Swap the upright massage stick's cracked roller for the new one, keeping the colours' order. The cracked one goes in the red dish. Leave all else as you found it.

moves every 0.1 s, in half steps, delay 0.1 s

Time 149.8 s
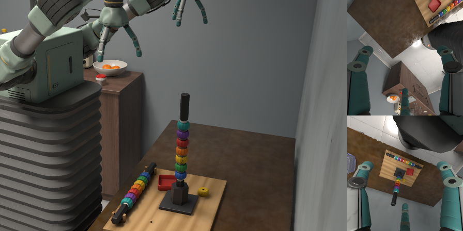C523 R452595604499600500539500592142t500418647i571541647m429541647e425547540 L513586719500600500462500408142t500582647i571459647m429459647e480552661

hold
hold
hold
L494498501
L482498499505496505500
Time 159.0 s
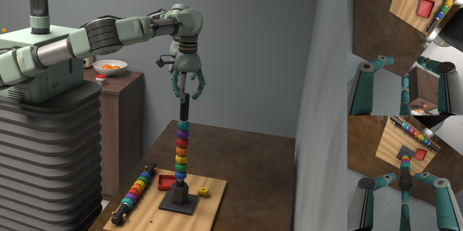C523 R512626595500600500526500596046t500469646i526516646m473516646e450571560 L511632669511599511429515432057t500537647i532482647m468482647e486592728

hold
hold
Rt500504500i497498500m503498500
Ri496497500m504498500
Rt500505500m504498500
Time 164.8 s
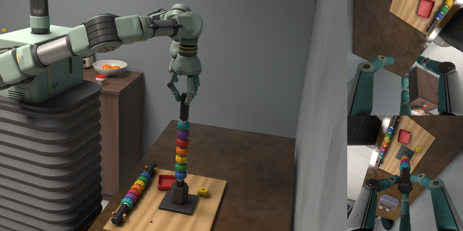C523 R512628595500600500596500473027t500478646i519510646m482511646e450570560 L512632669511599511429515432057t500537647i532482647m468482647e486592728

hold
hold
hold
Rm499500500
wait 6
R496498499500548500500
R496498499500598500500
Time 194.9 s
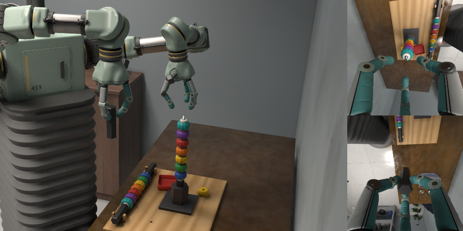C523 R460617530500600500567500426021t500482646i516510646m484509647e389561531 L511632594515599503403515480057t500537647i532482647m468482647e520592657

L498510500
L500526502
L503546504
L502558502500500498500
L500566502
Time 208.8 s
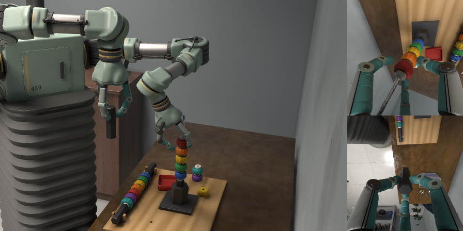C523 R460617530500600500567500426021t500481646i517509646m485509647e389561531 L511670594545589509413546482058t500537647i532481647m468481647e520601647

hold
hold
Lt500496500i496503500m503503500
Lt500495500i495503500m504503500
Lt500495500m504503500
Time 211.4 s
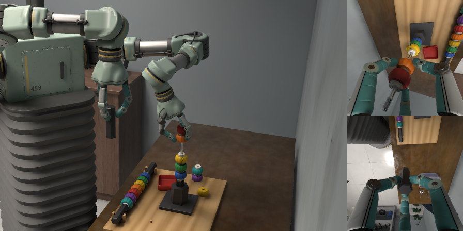C523 R460617530500600500567500426021t500481646i517509646m484509647e389561531 L511661595536593507409536481040t500528646i524487647m475486647e520597653

L504466501489500543500
L502462500493502530500
L498458500497500509500
L494448499501500494500m505500498
L494436499502500489500
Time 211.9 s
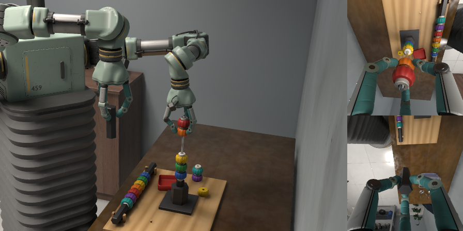C523 R460617530500600500567500426021t500481646i517509646m484509647e389561531 L512654595511599502403511480038t500527646i523487647m475487647e520597662

L494428501
L496422501m504501499
L496420501
L496420501
L499428504
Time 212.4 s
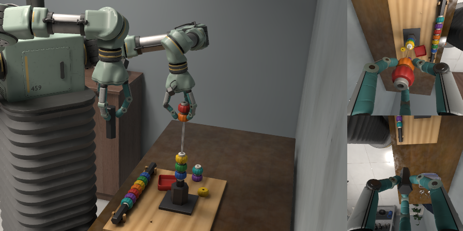C523 R460617530500600500567500426021t500481646i517509646m484509647e389561531 L512640594516599503403516480038t500527646i523487647m475486646e519589661

L503440508
L511466516
L525500528500498500500
L540536544i495501498
L555562555500496500500
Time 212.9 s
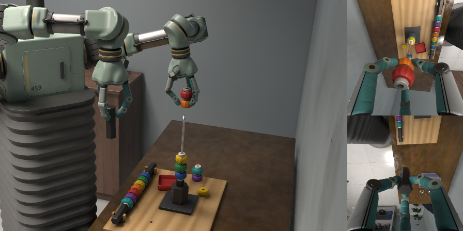C523 R460617530500600500567500426021t500481646i517509646m484509647e389561531 L514630597516599503403516480038t500527646i523487647m475486646e518584663

L563578566m505501499
L567584569500496500500
L568588571500496500500
L568588571500494498500
L568588571i495500499
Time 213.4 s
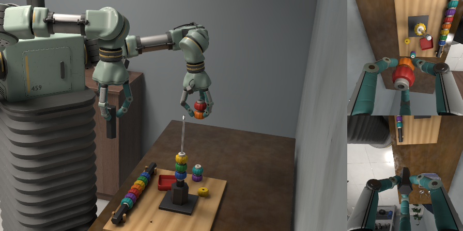C523 R460617530500600500567500426021t500481646i517509646m484509647e389561531 L527646610515599503404515478038t500527646i523487646m475486646e518595678

L567588569500494498500
L567592567500494500500
L562596562500494500500i495501499
L555604557500494500500
L545612549
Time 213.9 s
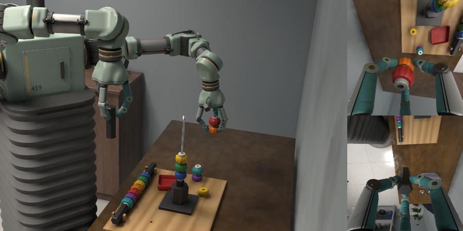C523 R460617530500600500567500426021t500481646i517509646m484509647e389561531 L541664622515599504405515474038t500526646i523486647m475486646e515604690

L535618538500496498500
L528624530500496498500
L516628520500494498500
L508630513
L501628506500496498500
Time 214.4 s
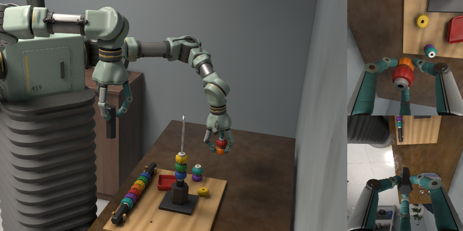C523 R460617530500600500567500426021t500481646i517509646m484509647e389561531 L551692632515599505406516470038t500526646i523486647m475486646e515610690

L498622502e515538447
L496606501m505500498
L496580501
L496552501
Li496503498m503502499
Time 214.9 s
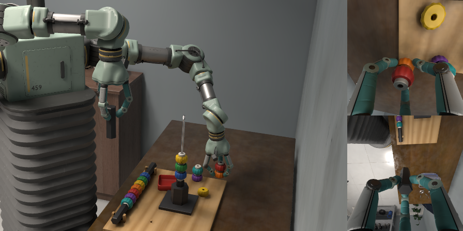C523 R460617530500600500567500426021t500481646i517509646m484509647e389561531 L551717632515599505406516469038t500526646i523486647m475486646e517618682

L498506500500498500500
hold
Lm504501499
Li496501499
hold
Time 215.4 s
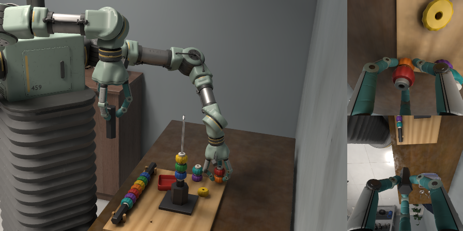C523 R460617530500600500567500426021t500481646i517509646m484509647e389561531 L551721632515599505407516468038t500527646i523488646m475487646e517619680

hold
hold
L498494500i496501499
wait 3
L496506501
L494514501
L494518501m505501499
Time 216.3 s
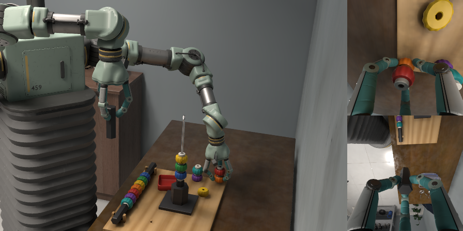C523 R460617530500600500567500426021t500481646i517509646m484509647e389561531 L551721632515599505407516468038t500527646i523487647m475486646e517619680

L494514501i497501499m504501499
L496508501t500499500i499500500m501500500
Lt500501500i501500500m499500500
Lt500502500i502499500m498499500
Lt500504500i503498500m497498500
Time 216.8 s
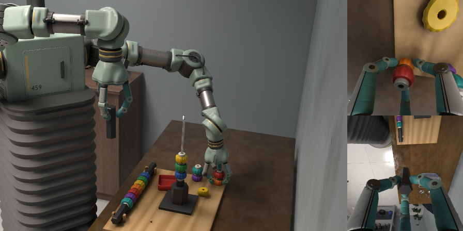C523 R460617530500600500567500426021t500481646i517509646m484509647e389561531 L551724632515599505407516468039t500527646i524487647m474486646e517621678

Lt500505500i504497500m496498500
Rm509493496 Lt500506500i505496500m496497500
Lm498498500
hold
Lt500501500
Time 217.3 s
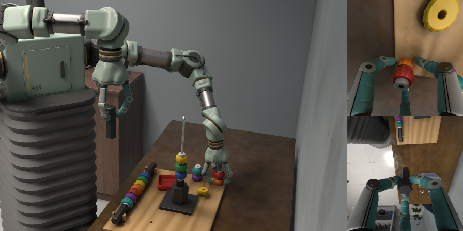C523 R460617530500600500567500426021t500482646i517510646m484509647e389561531 L551725632515599505407516468052t500534646i529483647m470483646e517621678

hold
hold
L496484503
L496470503
L496450501
Rm510493495 L496434501
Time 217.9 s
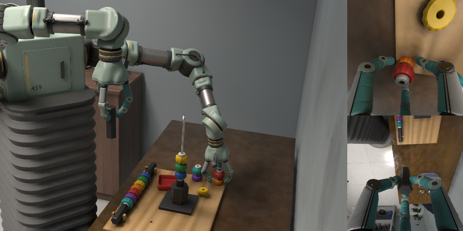C523 R460617530500600500567500426021t500482646i517510646m484509647e389561531 L551722633515599505407516468053t500535646i530482647m470483646e517620679

L498424500
L498416500t500502500i502499500m498499500
L496404501500502500500
L492388499t500502500
L482374499500504500500
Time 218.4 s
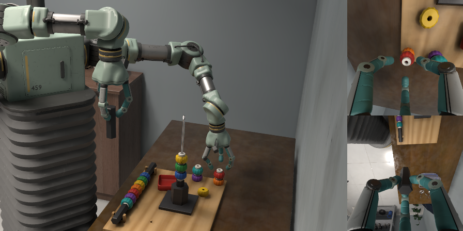C523 R460617530500600500567500426021t500482646i517510646m484509647e389561531 L551705633515599505407516468057t500536646i531482647m469482646e516614686

L469366495
L452368492500504500500
L435374489500506500500
L418386486
L407394482500506502500
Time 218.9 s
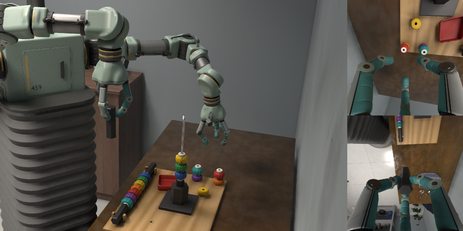C523 R460617530500600500567500426021t500482646i517510646m484509647e389561531 L543679631516599504406516471058t500537646i532481647m468482646e513608695

L402400473500506502500
L402402465500506502500
L410402449502506500500e520466452
L420402437502506500500
L433402423502506500500
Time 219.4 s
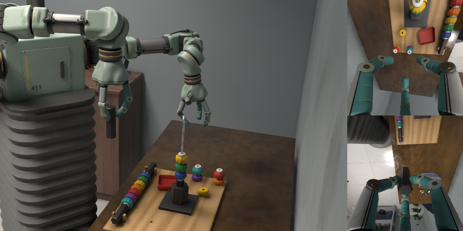C523 R460617530500600500567500426021t500482646i517510646m484509647e389561531 L523658624516599503404516476058t500537646i532481647m468482646e513604694

L446402412500506502500
L458404402500506502500
L466408400
L472420410500504500500
L476436425
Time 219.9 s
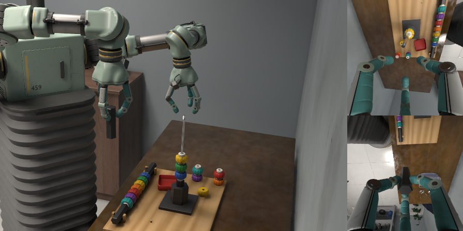C523 R460617530500600500567500426021t500482646i517510646m484509647e389561531 L514639604515599503403516479058t500537646i532481647m468482646e518592673

L483464448
L488490468
hold
L497504494
Rm511493494
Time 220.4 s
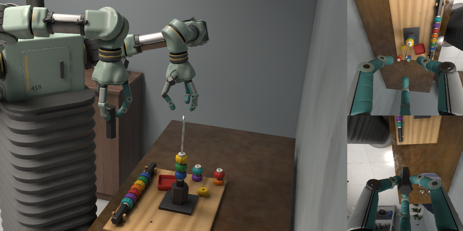C523 R460617530500600500567500426021t500482646i517510646m484509647e389561531 L511634595515599503403516480058t500537646i532481647m468482646e519587661

hold
hold
L496512499501500496500
L493530497502500489500
L493554497503500483500
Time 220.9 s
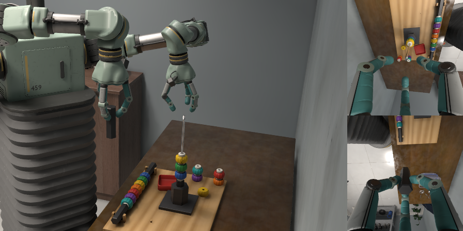C523 R460617530500600500567500426021t500482646i517509646m485509647e389561531 L512635595516599503403517480058t500537646i532481647m468482646e519587661

L493570497506500475500
L491584497507500468500
L489594498508500464500
L489598498506500466500
L490598500503500473500
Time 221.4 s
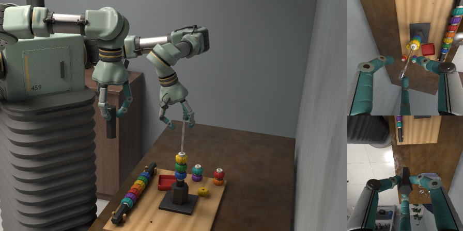C523 R460617530500600500567500426021t500482646i517509646m485509647e389561531 L511652594536593508409537481058t500537646i532481647m468482646e520592654

L494596501501500484500
L496594503
L496592503
L496586503
L496572501e497536482
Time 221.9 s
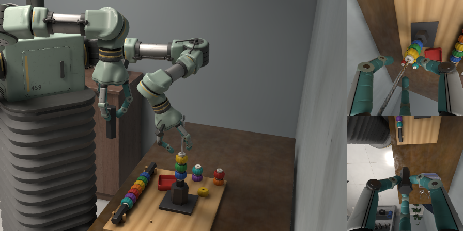C523 R460617530500600500567500426021t500482646i517509646m485509647e389561531 L511672594544589509413545482058t500537646i532481647m468482646e520602647

L496554501e500522486
L498532500500502500500e498512490
Rt500509496m510492494
R496498503
Lt500496500i496502500m503502500
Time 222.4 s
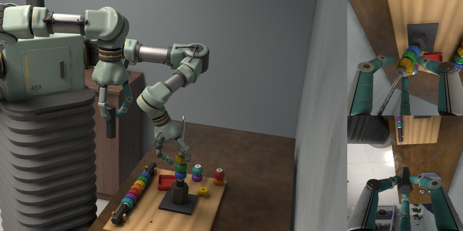C523 R460617530500600500567500426021t500482646i517509646m485509647e389560531 L511682594544589509413545482058t500537646i532481647m468482646e520607645

L496496501i495503500m504502500
Lt500496500
Lt500496500i495503500m504502500
Lt500496500i495503500m504502500
Lt500496500i495503500
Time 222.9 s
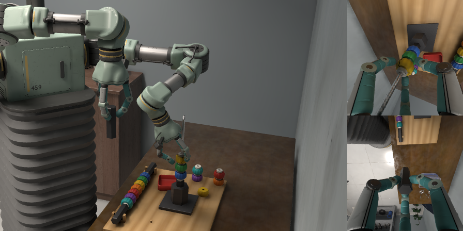C523 R460617530500600500567500426021t500481646i517509646m485509647e389561531 L511682594544589509413545482046t500531646i526485647m473484646e520607645

Lt500496500i495503499m504502500
Lt500496500i500500499m500499500
Lt500496500
Lt500498499i495503498m504502498
Li493504498m506504498
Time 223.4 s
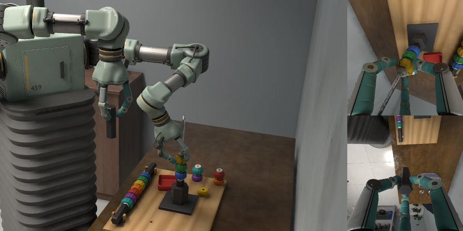C523 R460617530500600500567500426021t500481646i517509646m485509647e389561531 L511682594544589509412545483042t500526647i525486646m473484647e520607645

hold
Lt500498499
Li495502499m505502499
hold
hold
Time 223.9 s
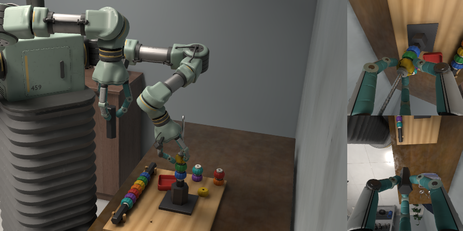C523 R460617530500600500567500426021t500481646i517509646m485509647e389561531 L511682594544589509413545482040t500527646i523487646m474486646e520607645

L498480500
L498460500
L496434501
L496418501i494501499
L496410501
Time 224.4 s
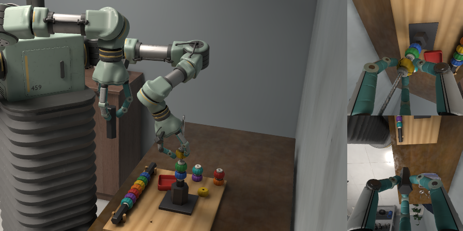C523 R460617530500600500567500426021t500481646i517509646m485509647e389561531 L511675594544589509412545482040t500527646i523487647m474486646e520604646

L496412501500498502500
L498430502499498514500m505501499
L502448502495500527500
L505462503493500538500
L507466503491500542500
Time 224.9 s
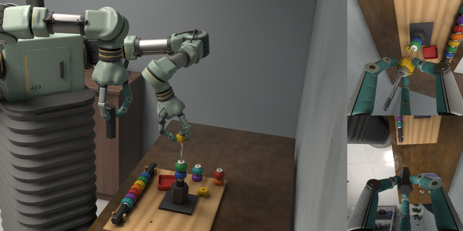C523 R460617530500600500567500426021t500481646i517509646m485509647e389561531 L511661594535593507409536482039t500527646i523487647m474486646e520595651

L507466503492500544500
L504466501491500540500t500499500i494502498m506501499
L500460500495500519500
L496454499500500498500
L494442499502500489500
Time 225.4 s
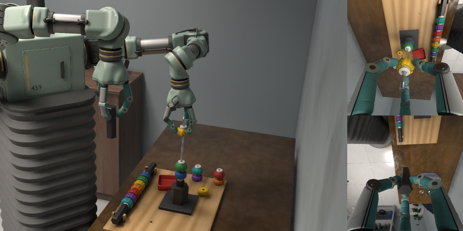C523 R460617530500600500567500426021t500481646i517509646m485509647e389561531 L512654595511599502403511480038t500526646i523487647m475486647e520596662

L494432501
L496424501
L496422501
L496420501
L496422501i495501498
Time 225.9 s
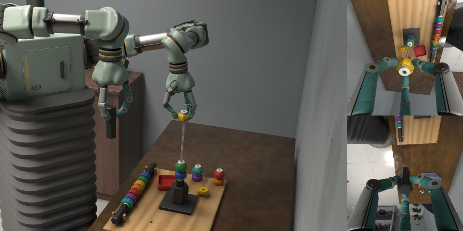C523 R460617530500600500567500426021t500481646i517509646m485509647e389561531 L512641594515599503403516480038t500526646i523487647m475486647e519588661

L492432503
L483450507
L470484515500502500500
L456518524
L440552537500504502500
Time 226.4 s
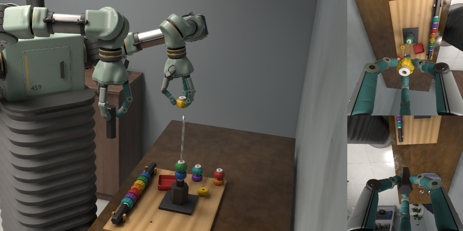C523 R460617530500600500567500426021t500481646i517509646m485509647e389561531 L509630596515599503403516481038t500526646i523487646m475486647e518582661

L429572545500506502500m506501498
L433588555500508502500
L446596564498508502500
L475600574499508504500m505501498
L502598579499508504500
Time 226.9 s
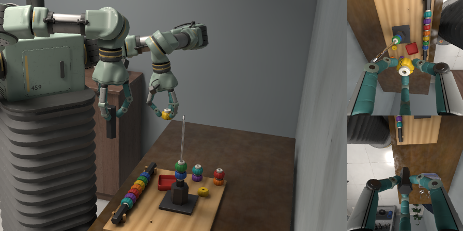C523 R460617530500600500567500426021t500481646i517509646m485509647e389561531 L497647606515599502402515485038t500526646i523487646m475486646e519591666

L526598577501508504500
Rm509491494 L539600572501510504500m505501499
L540606562501510504500
L533614549500510502500
L520620533498508502500
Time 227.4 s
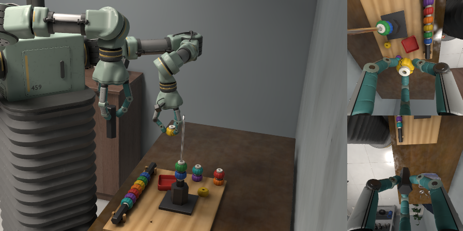C523 R460617530500600500567500426021t500481646i517509646m484508646e389561531 L503669621511599501401511492038t500526646i523487646m475486646e516604686

L511626518498508502500m506501498
L504628509498508502500
L499630504500508502500
L496626501m505501499
L496616501500504502500
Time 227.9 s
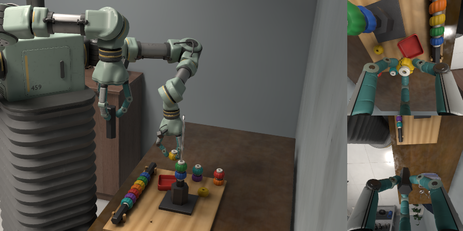C523 R460617530500600500567500426021t500481646i517509646m484508646e389561531 L506694624510600500400510497038t500526646i523487646m475486646e515612689

Rm510492495 L496594501498504500500
L498566502
L496536501
L498514502500500500500
L496502501
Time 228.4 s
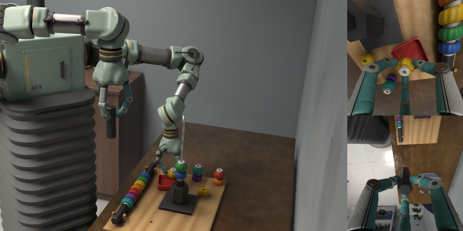C523 R460617530500600500567500426021t500481646i517509646m484508647e389561531 L506714624509600500400509500038t500526646i523487646m475486646e516619683

hold
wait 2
L498512500500502500500
L498526502498504500500
L496538503
L498536502e502514479
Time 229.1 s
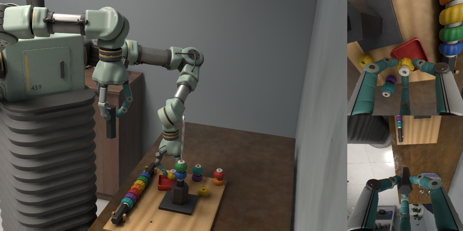C523 R460617530500600500567500426021t500481646i517509646m484508647e389561531 L505716624508600500400508501038t500526646i523487646m475486646e517620682

L496528501500502498500
L498518500t500500501i496500499m504501499
Lt500500501i499500500m501500500
L498502500500500500500t500501500i501500500m499500500
Lt500502499i502499500m498499500
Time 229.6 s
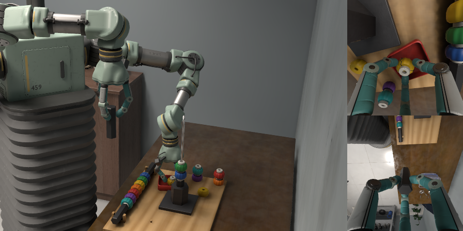C523 R460617530500600500567500426021t500481646i517509646m484508647e389561531 L505722624509600499400509502039t500526647i523487647m475486646e517622679

hold
Rm511493494
Lt500501500i502499500m501500500
Lt500501501
Lt500502501i501499500
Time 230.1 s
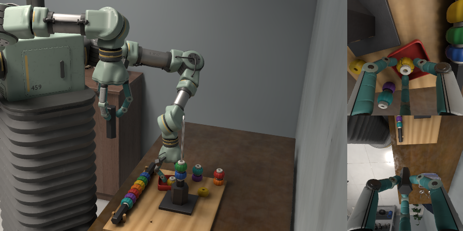C523 R460617530500600500567500426021t500481646i517509646m484509647e389561531 L506723625509600499400509502043t500528646i525486647m473485646e517622679

hold
hold
L496488501
L496478501
L496462501
L498448500
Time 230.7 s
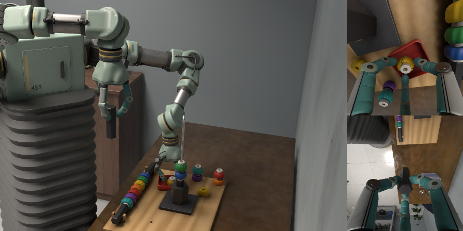C523 R460617530500600500567500426021t500481646i517509646m484509646e389561531 L506721625509600499400509502044t500530647i526485647m474485646e517622680

L498430500500496502500
L498418502501492504500
L496416503501488506500
L496428501501488508500
L496460501499488508500
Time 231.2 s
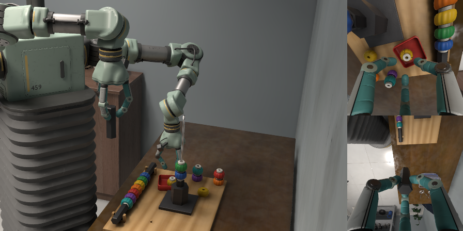C523 R460617530500600500567500426021t500481646i517509646m484509646e389561531 L506706625506600500400506497044t500530647i526485647m474485646e516616685

L498496500499490506500
L500534502499490506500
L500556502501490506500
L498558502501492506500
L496546501501494504500
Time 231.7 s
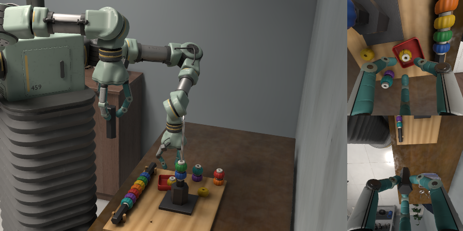C523 R460617530500600500567500426021t500481646i517509646m484509646e389561531 L506709625501600500401501490044t500530647i526485647m474485646e516616686

L496526501
hold
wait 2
Lm499500500
Lt500508502i507496502m493496502
Lt500524505i521488505m479488505
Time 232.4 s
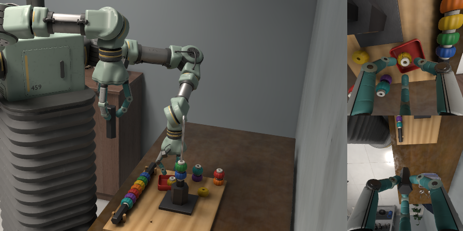C523 R460617530500600500567500426021t500481646i517509646m484509646e389561531 L505714625500600500401500488044t500530647i526485647m474485646e516618684

Lt500538503i535479503m465480503
Lt500542498i537478498m463478498
Li527484495m473484495
Lt500516496
hold
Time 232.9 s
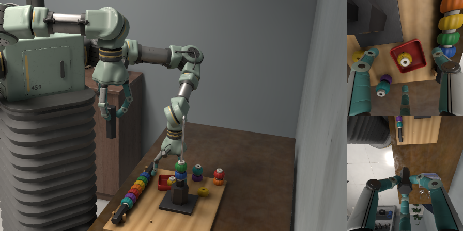C523 R460617530500600500567500426021t500481646i517509646m484509646e389561531 L506714625500600500401500488136t500577649i566462649m434462649e516618684

hold
hold
Lt500492500i495503500m505503500
Lt500487500i490506500m510506500
Li490506500m510506500
